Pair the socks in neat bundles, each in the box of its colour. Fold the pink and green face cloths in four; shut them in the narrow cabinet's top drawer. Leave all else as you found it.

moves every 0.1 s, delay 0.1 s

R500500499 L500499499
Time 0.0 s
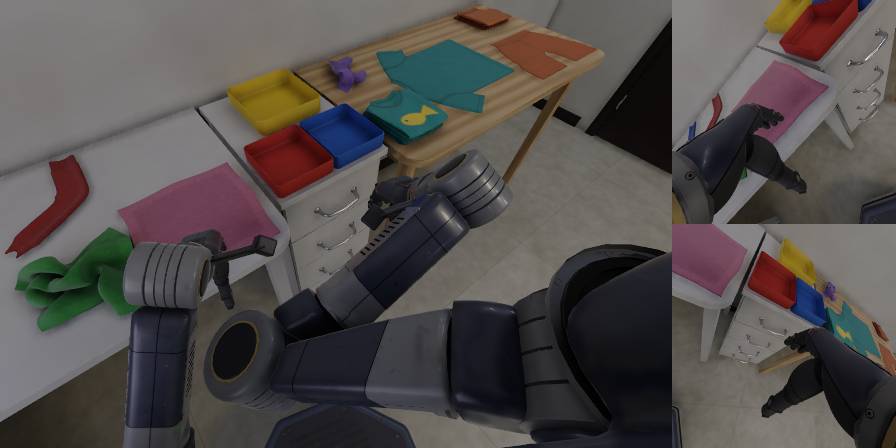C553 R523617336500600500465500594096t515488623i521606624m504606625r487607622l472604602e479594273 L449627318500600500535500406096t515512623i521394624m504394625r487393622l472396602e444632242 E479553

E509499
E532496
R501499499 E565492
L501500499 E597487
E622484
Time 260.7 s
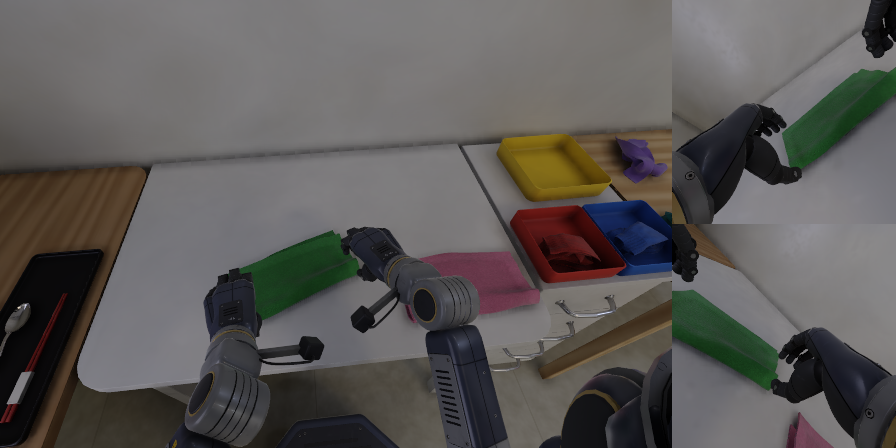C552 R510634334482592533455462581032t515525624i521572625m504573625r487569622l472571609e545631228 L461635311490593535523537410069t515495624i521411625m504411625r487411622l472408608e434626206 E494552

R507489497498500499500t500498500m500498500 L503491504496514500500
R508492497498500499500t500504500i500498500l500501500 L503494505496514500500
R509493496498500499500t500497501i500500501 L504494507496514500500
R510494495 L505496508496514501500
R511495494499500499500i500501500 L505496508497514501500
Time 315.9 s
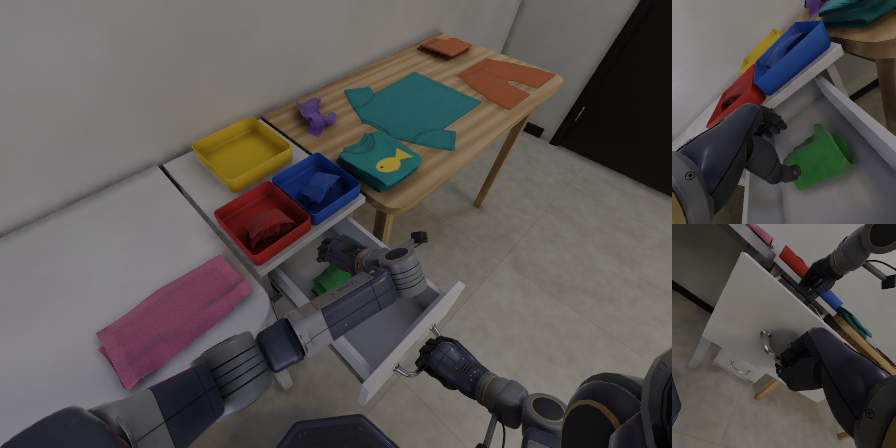C552 R547683297474593528438462568000t516547622i521554625m505547624r488555621l473563610e538621208 L504661348486598516566521428062t515492624i521415625m504414625r487415622l473412609e462621279 E494552

hold
L501503497t500495500i500506500m500505500r500505500l500505500
L503508496499500500500
L505514494499500499500t500495500i500505500m500505500r500505500l500504500
L507517493t500496500i500505500m500505500r500505500l500504500
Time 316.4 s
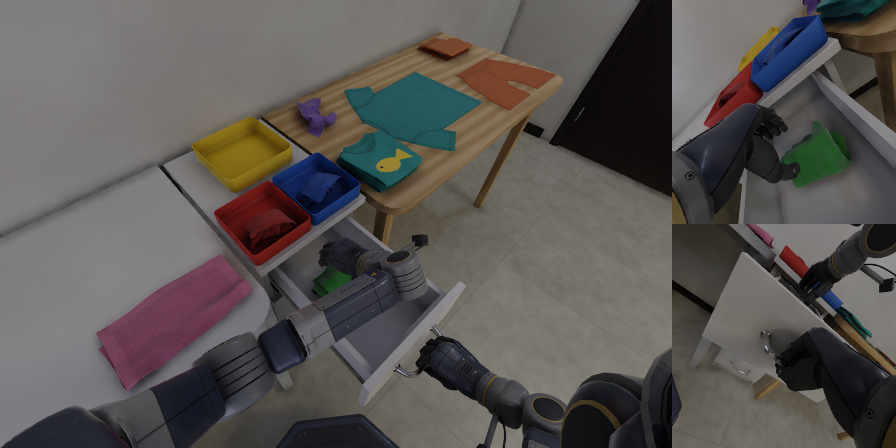C552 R547683297474593528437462568000t516547622i521554625m505546623r488555621l472563609e538621208 L505664347486598515566520427053t515488624i521420625m504419625r487419622l473417609e463621278 E494552

L506519493499500499500t500496500m500505500l500504500
L504519495i500502500m500501500
L502519497499500499500t501489499i500505500m500502500
L501520498t500498500i500501500m500501500
L501520498t500492499i500504500m500504500
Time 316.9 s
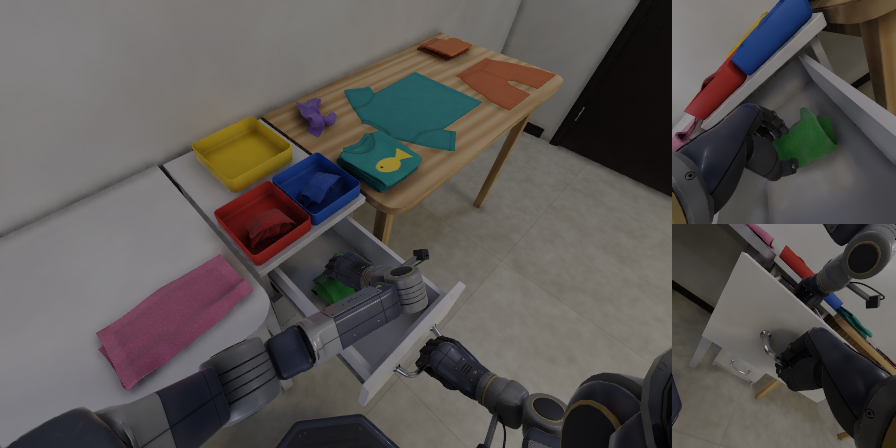C552 R547683297474593528437462568000t516547622i521554625m505546623r488555621l472563609e538621208 L508675345488598513566518427040t515479624i521426625m504423625r487423622l473421609e466621277 E494552

Rt506526486m500494496l500497500 L500519498t499504500i500498500m499500500
L500517499m500499500
L500515499
Rm501493496l500496499 L499511499i501498500
L499508499
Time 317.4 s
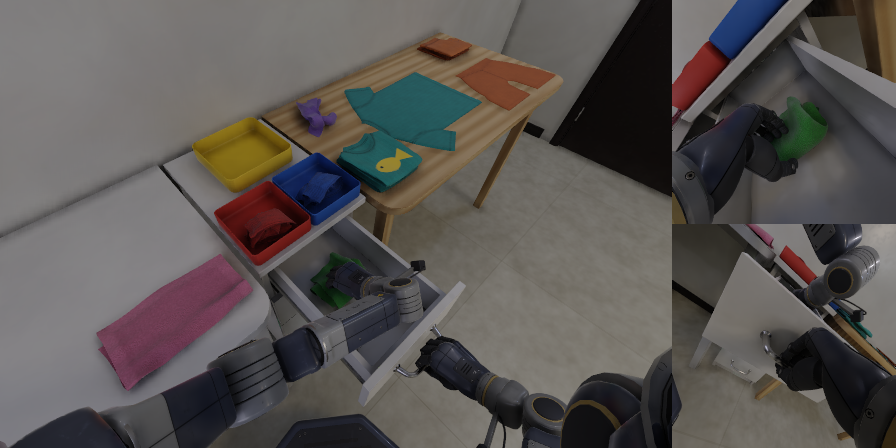C552 R547683297474593528437462568000t516547622i521554625m504546623r488555621l472563610e538621208 L508685345487598513566518427043t515482624i520424625m504424625r487423622l473421609e468620277 E494552

Lm500500501
Rm500494497 L499504498
hold
Rm499495497 L499504499i501500501
hold
Rt505526485
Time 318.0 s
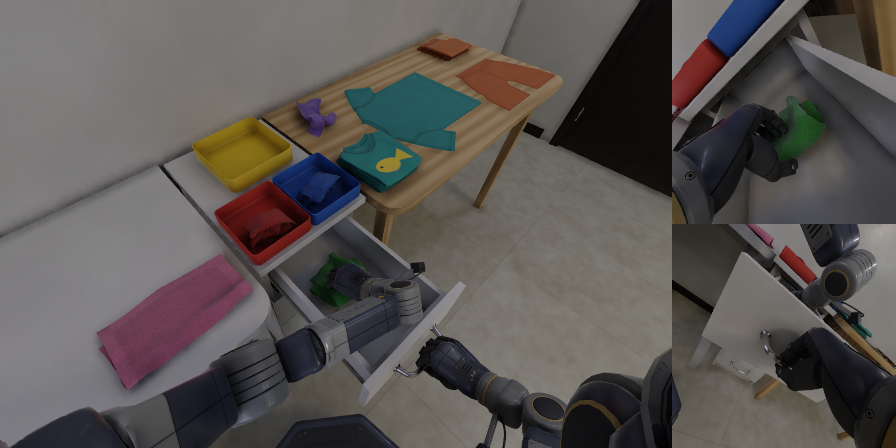C552 R547683297474593528437462568000t517546622i521554625m506546624r488555621l472563609e538622209 L509686345487598514566519427044t514482624i521423625m504423625r487423622l473421609e469620277 E494552

Rm500493496 Lt501496500i500504500m500504500r500504500l500503500
Rm501493495 Li500506500m500505500r500505500l500504500
Rm501492495 Lm500505500r500505500l500504500
Rm500493496r500499500 Lt500497500i500506500m500505500r500505500l500504500
Rt506526486m498496498l502497499 Lt500497500i500506499m500505500r500505500l500504500
